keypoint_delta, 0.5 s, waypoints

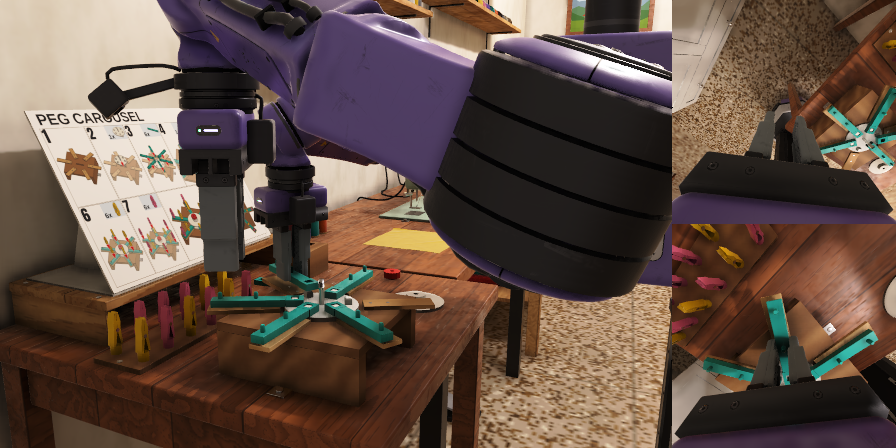R -66 240 817, -1 100 4, 85 -2 52, 17. L -98 129 495, 0 100 0, -2 0 100, 28. Base. Camera 346, 0 21 98, 100 1 0

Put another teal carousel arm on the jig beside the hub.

R500509499513501511485501493 L500500500 B500500500
